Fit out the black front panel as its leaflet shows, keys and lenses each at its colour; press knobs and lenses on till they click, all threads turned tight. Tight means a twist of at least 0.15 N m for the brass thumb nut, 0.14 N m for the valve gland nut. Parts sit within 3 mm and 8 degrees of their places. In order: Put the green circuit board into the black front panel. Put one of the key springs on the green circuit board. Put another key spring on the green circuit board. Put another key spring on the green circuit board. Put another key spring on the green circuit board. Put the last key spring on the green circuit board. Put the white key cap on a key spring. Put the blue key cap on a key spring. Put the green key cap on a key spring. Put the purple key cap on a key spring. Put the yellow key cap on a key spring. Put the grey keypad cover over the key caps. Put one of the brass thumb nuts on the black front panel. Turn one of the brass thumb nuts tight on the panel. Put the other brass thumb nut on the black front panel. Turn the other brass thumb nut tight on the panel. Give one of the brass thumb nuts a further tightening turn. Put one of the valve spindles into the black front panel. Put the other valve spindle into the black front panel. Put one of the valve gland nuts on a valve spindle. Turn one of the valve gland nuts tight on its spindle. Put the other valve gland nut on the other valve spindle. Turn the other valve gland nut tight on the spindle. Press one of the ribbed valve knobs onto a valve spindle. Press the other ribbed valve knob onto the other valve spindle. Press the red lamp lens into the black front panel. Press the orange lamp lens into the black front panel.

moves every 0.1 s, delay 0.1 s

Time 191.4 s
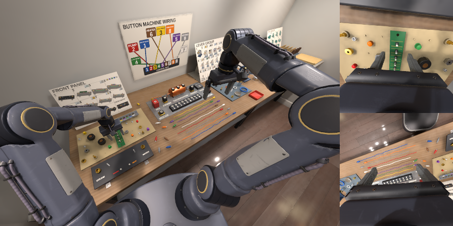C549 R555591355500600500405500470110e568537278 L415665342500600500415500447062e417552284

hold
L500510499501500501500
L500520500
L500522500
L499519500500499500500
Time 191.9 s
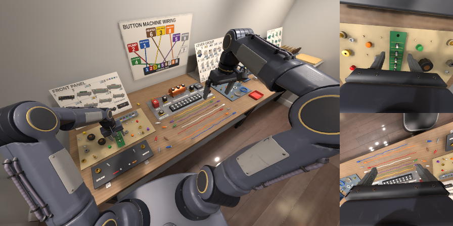C549 R555591355500600500405500470110e568537278 L415670342500600500415500447062e418555288

L499511499
hold
hold
L500499499500500500460
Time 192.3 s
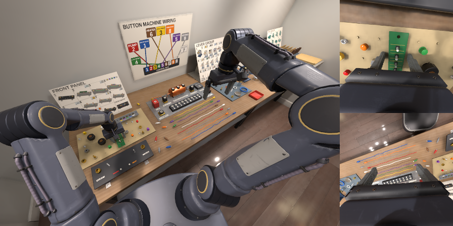C549 R555591355500600500405500470110e568537278 L415674342500600500415500447062e417557290

L500499499500500500460
L500499499500500500460
hold
L500500499500500500460
L500500499500500500460
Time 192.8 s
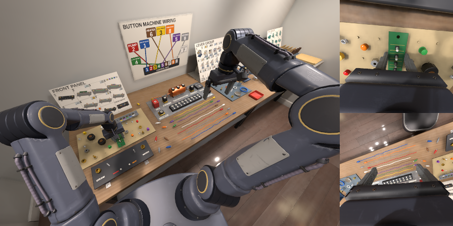C549 R555591355500600500405500470110e568537278 L415674342500600500415500447043e417557290

L500500499500500500490
L500500499500500500490
L500500499500500500490
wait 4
L500487499
L500473499
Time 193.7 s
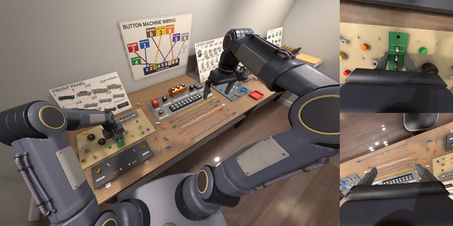C549 R555591355500600500405500470110e568537278 L415673342499600500415499447043e418556289

L501460498501498500500
L503455494500493500500
L508460486500481500500
L515471478501469500500
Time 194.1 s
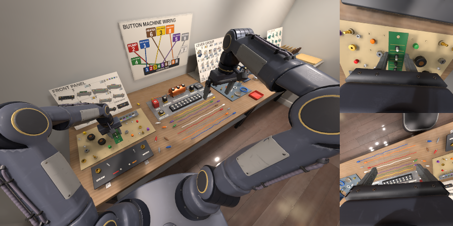C549 R555591355500600500405500470110e568537278 L417655339499600501424500435043e420547278

L517485473501463501500
L518494471500460501500
L518499471500459500500
L518500471500459500500
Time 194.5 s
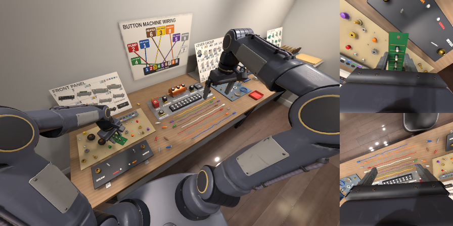C549 R555591355500600500405500470110e568537278 L424652328498600501471500404043e428540269

L518500471500459501500
L518500471500460501500
L518502471500460501500
L516507474500464501500
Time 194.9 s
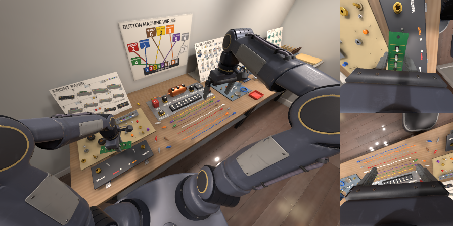C549 R555591356500600500405500470110e568537278 L432652315497600499532500405043e435536262

L511513482500476501500
L505517491500489500500
L501514497500496500500
L500508499
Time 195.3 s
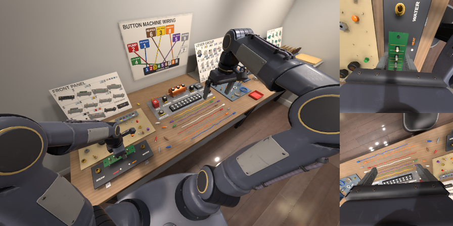C549 R555591356500600500405500470110e568537278 L435659311496600498553500415043e439537265

hold
L500500499
hold
hold
L499502499500501499500
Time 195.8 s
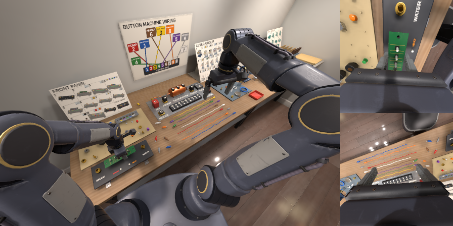C549 R555591356500600500405500470110e568537278 L435659311496600498553501415043e440537266

L499504500
L499506500
L500506499
L500504498
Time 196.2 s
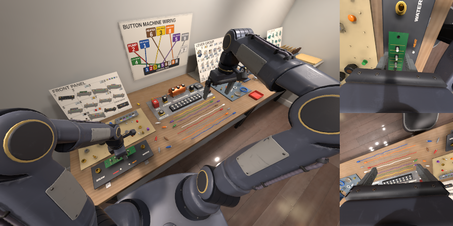C549 R555591356500600500405500470110e568537278 L435662311497600498552500415043e439538268

hold
hold
hold
L500506499
L500513499
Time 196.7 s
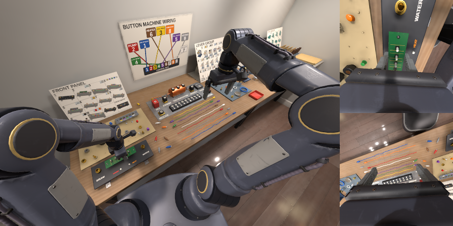C549 R555591356500600500405500470110e568537278 L435663311497600498552500415043e440539270

L499516499
L499514499500500500511
L500508499
hold
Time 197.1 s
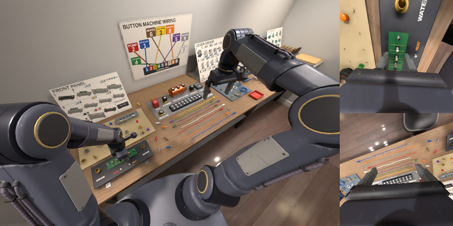C549 R555591356500600500405500470110e568537278 L435669311497600498552500415043e441541275

hold
hold
hold
hold
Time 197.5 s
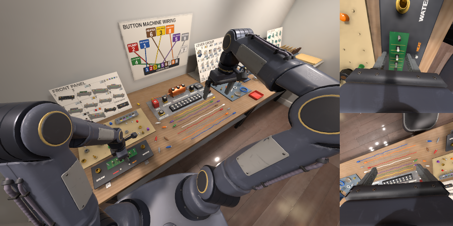C549 R555592356500600500405500470110e568537278 L435669311497600498552500415053e440541275

hold
L501489497
L501476498500500500473
L502467507500503500500
L505467518500507500500
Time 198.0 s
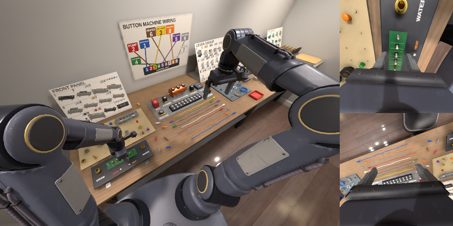C549 R555591356500600500405500470110e568537278 L435662311497600498552500414054e440538267

L508479531501511500500
L511492542501515499500
L512499547500517499500
L513500548500517499500
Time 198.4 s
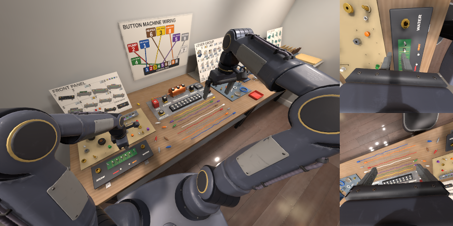C549 R555591356500600500405500470110e568537279 L439655326498600499535500406026e441541274

L512500546501517499500
L512502545501516498500
L510512539501514498500
L508522530501511499500
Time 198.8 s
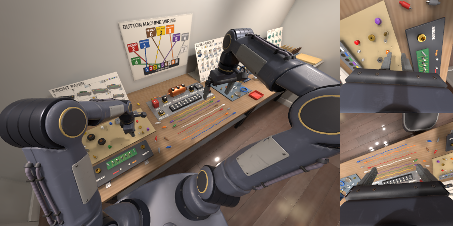C549 R555591355500600500405500470110e568537278 L445656346499600500511500401026e442549287

L504524517501507500500
L502520506
L500512500
hold
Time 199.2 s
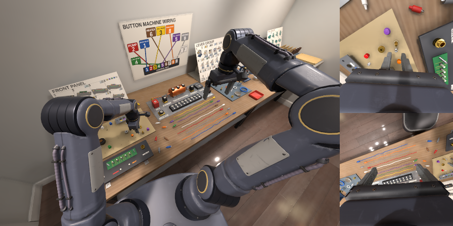C549 R555591355500600500405500470110e568537278 L447665353499600500503500400026e443555294

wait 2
L499499499
hold
L498499499
hold
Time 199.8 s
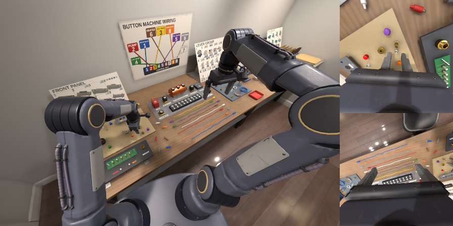C549 R555591355500600500405500470110e568537278 L446666353499600500503500400026e443555294

hold
hold
L500501499500505499500
L500504499500509499500
L500510499500508500500
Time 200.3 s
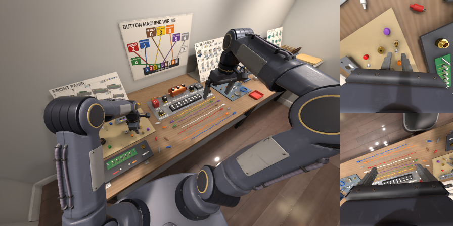C549 R555591355500600500405500470110e568537278 L446666353500600500498500400026e442555294

L500517498
L500518498
L500514499500501500500
L500508499
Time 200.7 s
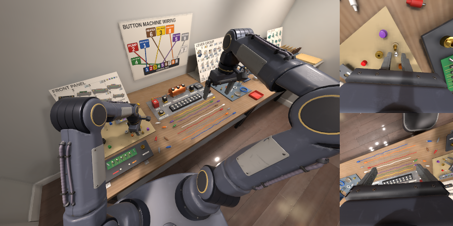C549 R555591355500600500405500470110e568537278 L446673353500600500493500400026e442559298

hold
hold
L499499499500499500474
hold
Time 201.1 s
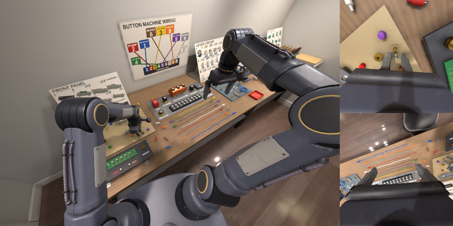C549 R555591355500600500405500470110e568537278 L446674353500600500492500400026e443559298

hold
hold
hold
hold
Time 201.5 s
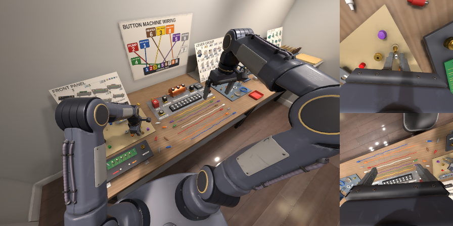C549 R555591355500600500405500470110e568537278 L446674353500600500493500400011e443559298

hold
hold
L500484499e494493493
L499468498500501500500e493485485
L499456495500507499500
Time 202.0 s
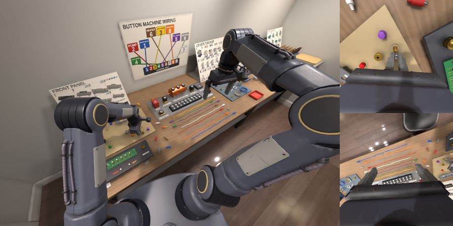C549 R555591355500600500405500470110e568537278 L446670353500600500493500400011e441556295

L499454491500514500500
L498463485500527500500
L497481478500538500500
L496493476500543500500
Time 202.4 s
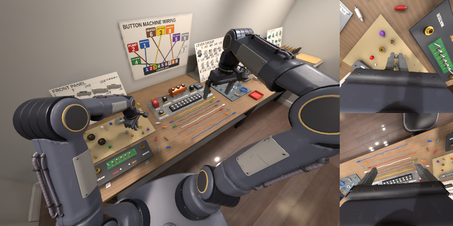C549 R555591355500600500405500470110e568537278 L446653348500600500463500407011e435547284

L496497475500545500500
L496499475499545500500
L496500475499545500500
L496500476500544500500
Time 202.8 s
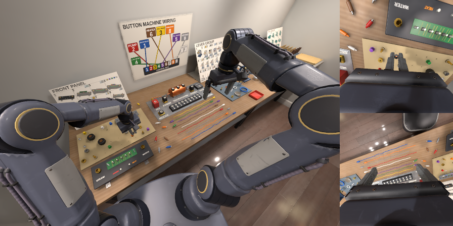C549 R555591355500600500405500470110e568537278 L444652338500600500413500451011e427545278

L496499475500545500500
L496499474500545500500
L497500475500544500500
L497500476500544500500
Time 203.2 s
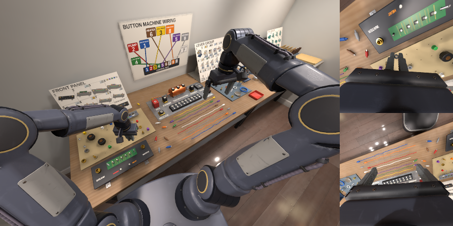C549 R555591355500600500405500470110e568537278 L443652327500600500401500516011e420543271

L496500475500545500500
L496502475500545500500
L497505477500541500500
L498513484500528500500
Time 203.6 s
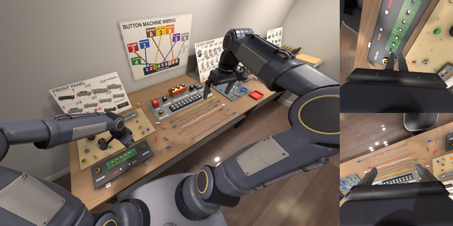C549 R555591356500600500405500470110e568537278 L441653317500600500432500573011e415542264

L499520492500513500500
L500517497
L500509498500501500500
hold
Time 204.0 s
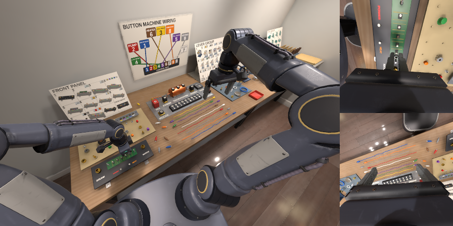C549 R555591356500600500405500470110e568537278 L441660314500600500447500585011e414544268

hold
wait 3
L500500500
hold
hold
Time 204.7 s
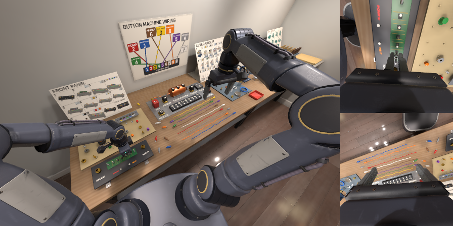C549 R555591356500600500405500470110e568537278 L441661314500600500447500585011e414544268

hold
L500501499
L500504499
L500506499
L500506499
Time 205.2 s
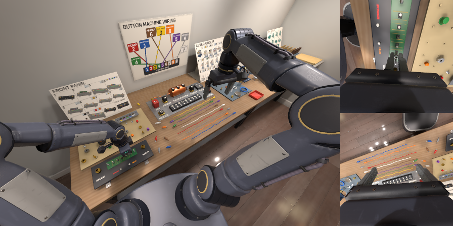C549 R555591356500600500405500470110e568537278 L441662314500600500447500585011e414545270

hold
hold
hold
L500505499
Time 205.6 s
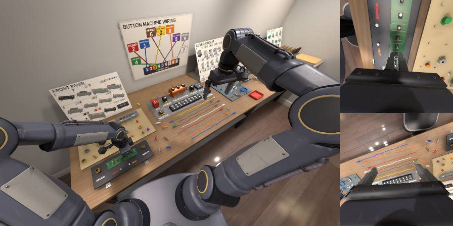C549 R555591356500600500405500470110e568537278 L441663314500600500447500585011e414545271

L500510499500501500510
L500508498500501500508
hold
hold
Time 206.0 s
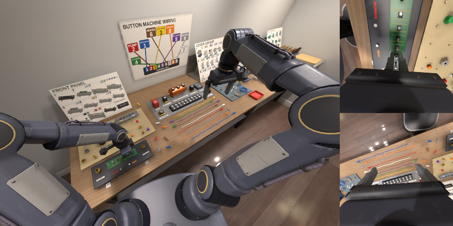C549 R555591356500600500405500470110e568537278 L441666314500600500448500586016e415546273

hold
hold
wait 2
L500484500
L499470503500499501507
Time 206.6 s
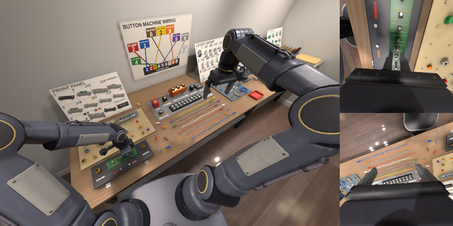C549 R555591355500600500405500470110e568537278 L441664314500600500448500586019e414545271

L496468516
L494474531500500500500
L491485544
L489495551
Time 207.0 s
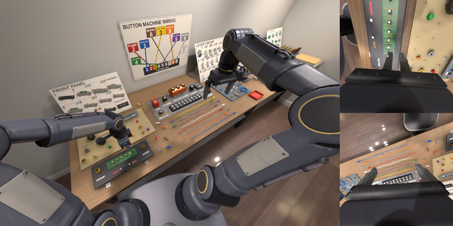C549 R555591356500600500405500470110e568537279 L438653327500600500448500585026e414545271

L489499554
L489499553
L489499552
L489500553
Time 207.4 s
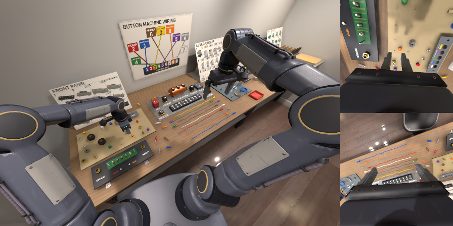C549 R555591355500600500405500470110e568537278 L434652350500600499448501585026e414554285

L489501555
L489503553
L491513545
L493524535
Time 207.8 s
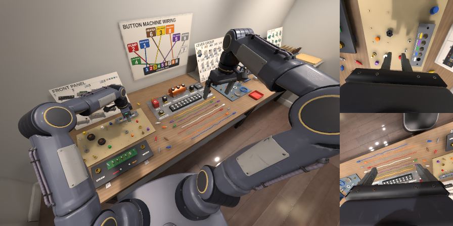C549 R555591355500600500405500470110e568537278 L430655372500600499448501585026e417568300

L496529521
L498526508
L499514501
hold
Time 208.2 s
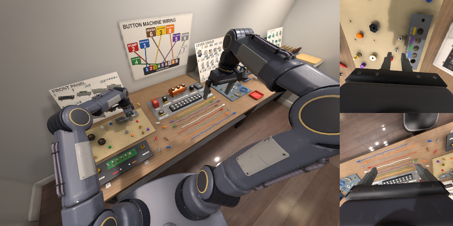C549 R555591355500600500405500470110e568537278 L428665378500600499448500585026e418577306

hold
hold
L500509499
L500518499
L500521498
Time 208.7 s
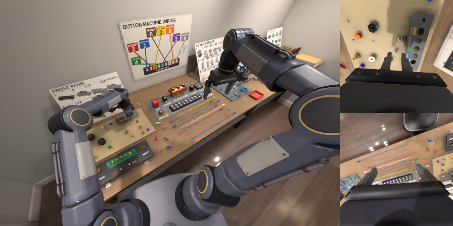C549 R555591355500600500405500470110e568537278 L428668378500600500448500585026e418579307

L500517498
L499510499
hold
hold
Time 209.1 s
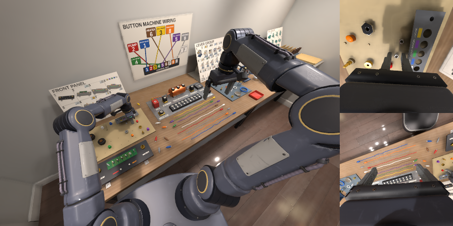C549 R555591355500600500405500470110e568537278 L428674378500600500448500585026e418581308

L500499499501500499474
hold
L500499499500500500500
hold
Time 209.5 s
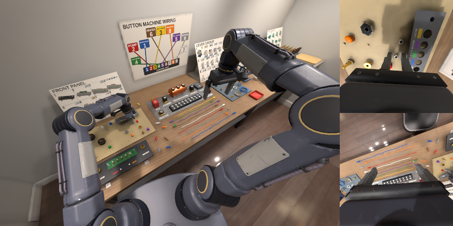C549 R555591355500600500405500470110e568537278 L428674378500600500448500585014e417581308

hold
hold
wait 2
L500484498
L500469496
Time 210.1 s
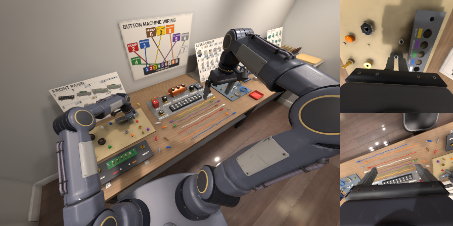C549 R555591355500600500405500470110e568537278 L428674378500600500448500585011e417580307

L502460487
L503459475
L504470461
L505484452
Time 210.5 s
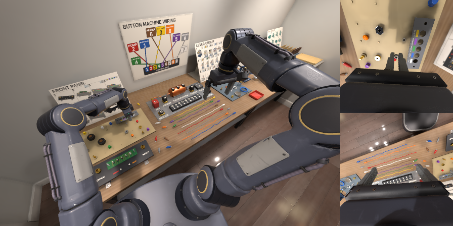C549 R555591355500600500405500470110e568537278 L429657371500600501448499585011e416566297

L505494446
L506498445e490474466
L506500444
L505500446
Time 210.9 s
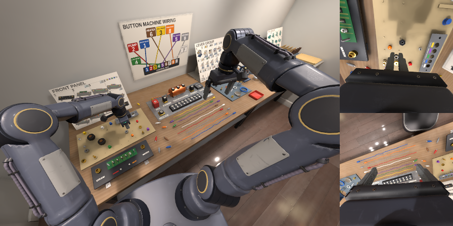C549 R555591355500600500405500470110e568537278 L432655348500600501448499585011e412553282

L506499446
L506499445
L506500447
L505501450
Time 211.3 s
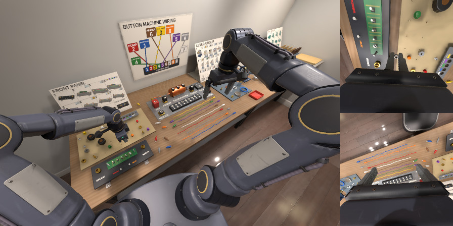C549 R555591355500600500405500470110e568537278 L434655325500600501448499585011e412545267

L504507463
L502513479
L501512491
L500507497
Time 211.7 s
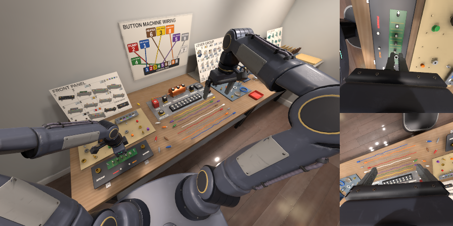C549 R555591356500600500405500470110e568537279 L436659311500600500448500585011e412543264

L500503499
hold
hold
L500502499
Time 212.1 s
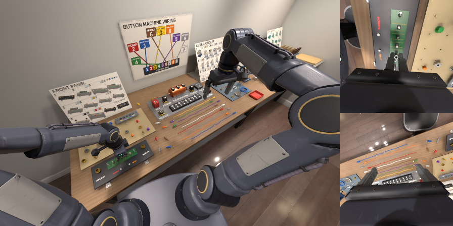C549 R555591356500600500405500470110e568537278 L436660311500600500448500585011e412543265

L501504499
L501505499
L500506499
hold
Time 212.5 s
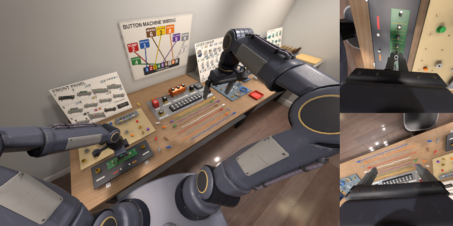C549 R555591356500600500405500470110e568537278 L436663311500600500448500585011e412544267

hold
hold
L500505499
L500510499500500500510
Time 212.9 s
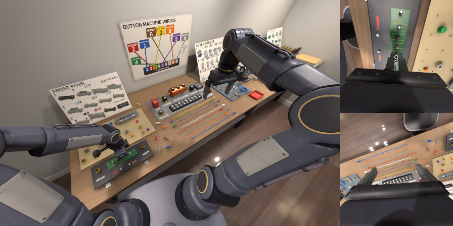C549 R555591356500600500405500470110e568537278 L436664311500600500448500585011e412545268

L500508499500500500508
hold
hold
hold
hold
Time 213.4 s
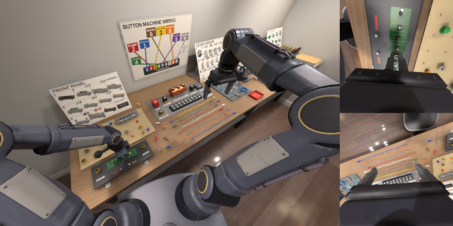C549 R555591356500600500405500470110e568537278 L436666311500600500448500585011e412545270

hold
hold
hold
hold
L500486500
